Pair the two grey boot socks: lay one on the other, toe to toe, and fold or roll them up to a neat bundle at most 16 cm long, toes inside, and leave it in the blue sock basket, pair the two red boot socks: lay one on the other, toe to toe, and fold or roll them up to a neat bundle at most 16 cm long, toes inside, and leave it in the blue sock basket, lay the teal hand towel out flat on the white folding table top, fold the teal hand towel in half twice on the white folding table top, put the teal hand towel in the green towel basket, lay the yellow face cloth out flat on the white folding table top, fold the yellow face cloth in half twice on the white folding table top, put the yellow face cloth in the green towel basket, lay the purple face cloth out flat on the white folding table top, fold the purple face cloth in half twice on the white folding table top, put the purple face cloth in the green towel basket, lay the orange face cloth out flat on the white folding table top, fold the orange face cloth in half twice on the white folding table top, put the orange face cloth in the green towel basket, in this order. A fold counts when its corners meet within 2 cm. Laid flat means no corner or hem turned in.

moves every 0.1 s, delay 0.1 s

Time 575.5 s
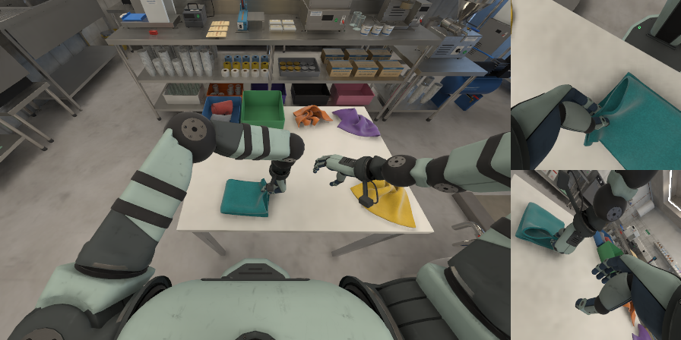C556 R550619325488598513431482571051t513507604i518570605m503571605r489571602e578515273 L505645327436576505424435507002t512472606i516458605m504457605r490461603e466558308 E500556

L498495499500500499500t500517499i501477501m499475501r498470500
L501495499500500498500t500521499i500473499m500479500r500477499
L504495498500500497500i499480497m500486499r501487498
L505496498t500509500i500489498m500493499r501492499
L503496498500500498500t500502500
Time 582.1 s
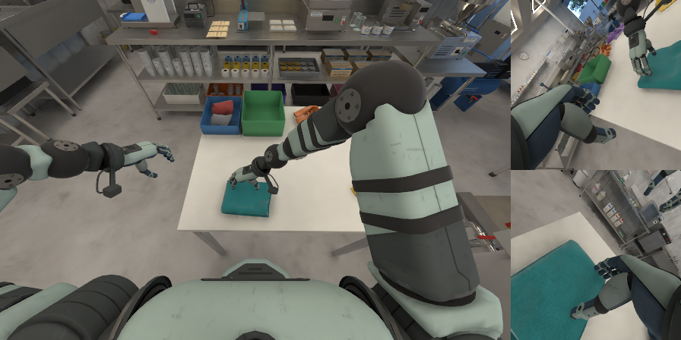C556 R486641328500600500401500510075t512495604i518583605m503583605r489584602e534535301 L427604326511599514443517420050t512492605i517429605m503430605r489429602e368571248 E500556

R500499505 B493498500
R500499507 B491498500
R499499510 B490498500
R498499511 B488498501
R498500513 B487497501
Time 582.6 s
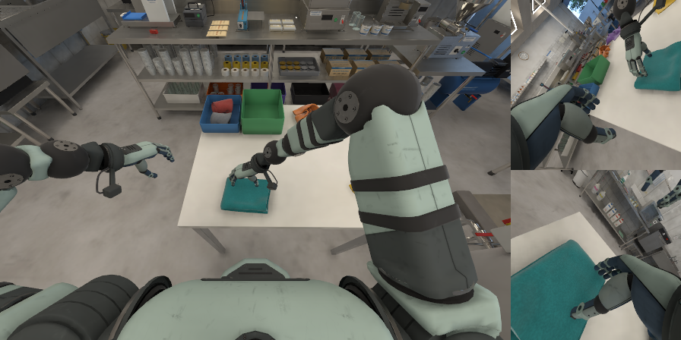C556 R486641332500600499401500510075t512495604i518583605m503583605r489584602e534536302 L427604326511599514443517420050t512492605i517429605m503430605r489429602e368571248 E500556

R498500513 B485497501
R499499514 B485497500
R499499515 B484497500
R498499515 B484497500
R497499515 B484497501
